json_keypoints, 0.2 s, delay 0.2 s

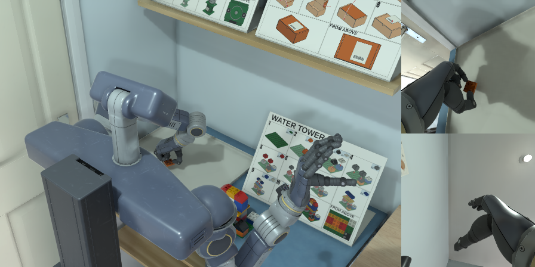R 294 -414 530, 53 -74 42, -13 41 90, 96, tips 15 -12 123, 21 106 124, 4 106 125, -13 107 122, -28 104 102. L 479 304 40, 0 0 -100, 37 -93 0, 16, tips 17 -26 107, 18 -67 108, 6 -45 64, -10 -42 57, -22 -42 51. Base. Camera -584 -744 1229, 62 53 -58, 65 -76 1
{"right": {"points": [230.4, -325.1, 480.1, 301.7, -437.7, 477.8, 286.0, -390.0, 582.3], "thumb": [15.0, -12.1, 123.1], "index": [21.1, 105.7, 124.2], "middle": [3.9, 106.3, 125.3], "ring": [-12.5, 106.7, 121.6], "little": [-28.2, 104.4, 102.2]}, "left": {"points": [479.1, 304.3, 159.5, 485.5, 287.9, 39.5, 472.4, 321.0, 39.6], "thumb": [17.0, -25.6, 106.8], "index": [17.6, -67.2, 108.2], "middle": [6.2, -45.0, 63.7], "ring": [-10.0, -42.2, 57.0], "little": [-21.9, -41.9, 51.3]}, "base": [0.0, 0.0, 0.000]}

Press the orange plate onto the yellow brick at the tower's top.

{"right": {"points": [230.2, -325.8, 479.9, 301.5, -438.4, 477.5, 285.9, -390.6, 582.1], "thumb": [14.9, -12.0, 123.1], "index": [21.1, 105.6, 124.3], "ring": [-12.6, 106.7, 121.6]}, "left": {"points": [467.8, 227.8, 215.9, 468.7, 217.7, 95.9, 467.0, 238.2, 95.9], "thumb": [17.9, -35.5, 102.7], "index": [19.2, -57.3, 103.8], "middle": [6.3, -45.1, 63.0], "ring": [-10.6, -42.4, 56.4], "little": [-21.6, -42.2, 50.7]}, "base": [0.1, 0.1, 0.000]}
